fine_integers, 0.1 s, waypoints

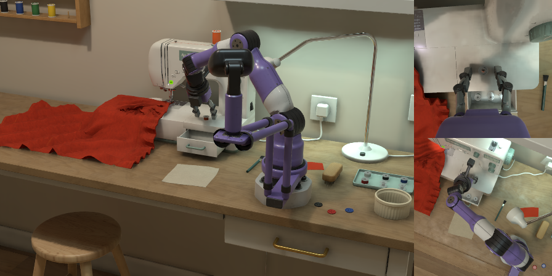R 327 -246 104, 0 -51 -86, -100 0 0, 44. Camera -388 1473 777, 35 -86 -37, -92 -38 0
32659,-24603,10404,19231,-19234,5270,4420

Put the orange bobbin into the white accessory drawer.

32637,-24593,10477,19263,-19260,5208,1601
